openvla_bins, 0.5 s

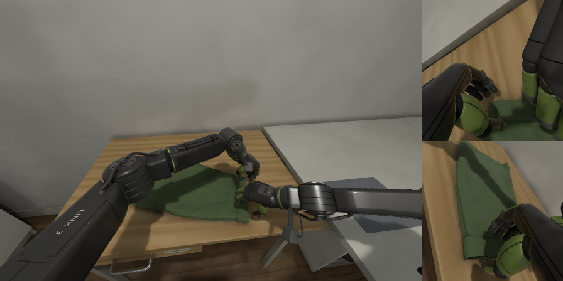R 123 231 501, -13 72 68, -79 -49 36, 42, tips 15 19 124, 21 75 125, 4 75 125, -13 76 122, -27 78 109. L 138 156 605, -13 81 57, -94 8 -33, 42, tips 15 -18 125, 21 -75 125, 4 -76 125, -13 -76 122, -27 -78 110. Base. Head -6 38. Camera 1325, 0 -79 -61

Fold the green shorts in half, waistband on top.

127 145 140 134 124 133 112 128 128 128 128 128 128 128 128 128 128 128 128 128 128 128 130 144 141 127 126 131 112 128 128 128 128 128 128 128 128 128 128 128 128 128 128 128 128 128 128 128 128
